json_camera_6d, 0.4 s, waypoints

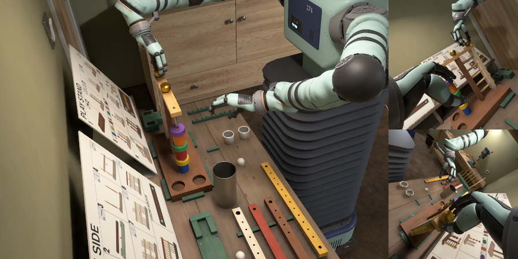R -111 -188 1134, 9 76 64, 53 51 -68, 32, tips 13 17 104, 18 61 106, 3 62 105. L 83 -50 1079, -46 45 76, 88 34 33, 46, tips 13 -10 104, 18 -69 105, 3 -69 105. Base. Camera 882, -9 -76 -64
{"right": {"position": [-0.111, -0.188, 1.134], "rotation": [0.843, -0.405, 0.356, 0.530, 0.507, -0.679], "gripper": 0.032, "thumb": [0.013, 0.017, 0.104], "index": [0.018, 0.061, 0.106], "middle": [0.003, 0.062, 0.105]}, "left": {"position": [0.083, -0.050, 1.079], "rotation": [0.107, -0.823, 0.558, 0.879, 0.340, 0.334], "gripper": 0.046, "thumb": [0.013, -0.010, 0.104], "index": [0.018, -0.069, 0.105], "middle": [0.003, -0.069, 0.105]}, "base": [0.000, 0.000, 0.000]}

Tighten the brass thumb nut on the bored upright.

{"right": {"position": [-0.112, -0.188, 1.136], "rotation": [0.843, -0.405, 0.354, 0.530, 0.509, -0.679], "gripper": 0.011, "thumb": [0.013, 0.022, 0.104], "index": [0.018, 0.055, 0.106], "middle": [0.004, 0.056, 0.105]}, "left": {"position": [0.083, -0.049, 1.079], "rotation": [0.109, -0.825, 0.555, 0.884, 0.336, 0.326], "gripper": 0.047, "thumb": [0.013, -0.010, 0.104], "index": [0.018, -0.069, 0.105], "middle": [0.003, -0.069, 0.105]}, "base": [0.001, 0.000, -0.001]}
